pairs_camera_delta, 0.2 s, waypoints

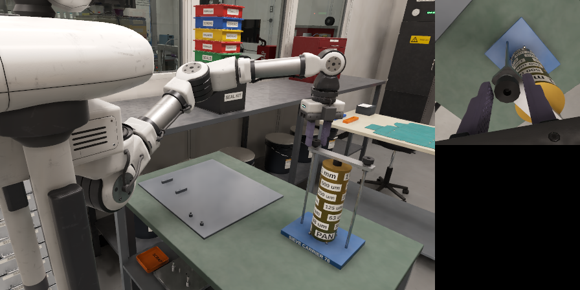R 288 -10 852, -4 93 38, 98 -4 21, 36. Base. Camera 1440, 4 -93 -37

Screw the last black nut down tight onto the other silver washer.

position x=+0 y=+0 z=+0 rotation rx=+0.8 ry=-27.3 rz=-11.2 | base forward=+0 left=+0 turn_left=+0.0
